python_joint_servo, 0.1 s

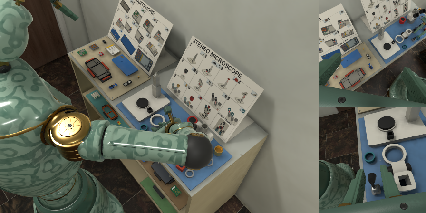R joints 97 62 -140 103 -18 24 -119, 403 -238 111, 17 71 -68, 97 -23 0, 28. L joints 92 54 -50 118 129 -106 -143, 453 175 496, 40 -46 -79, -85 -50 -14, 110. Torso joints 370. Base. Camera -123 -657 1139, 48 37 -80, 61 -79 0
right.servo_j([1.690, 1.073, -2.451, 1.806, -0.310, 0.414, -2.083])
right.gripper.move(0.028)
left.servo_j([1.611, 0.938, -0.881, 2.057, 2.254, -1.850, -2.498])
left.gripper.move(0.110)
torso.move(0.370)
base.move(0.000, 0.000, 0.000)

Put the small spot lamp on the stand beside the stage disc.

right.servo_j([1.692, 1.126, -2.477, 1.807, -0.412, 0.427, -2.042])
left.servo_j([1.614, 0.937, -0.881, 2.055, 2.257, -1.852, -2.498])
torso.move(0.369)
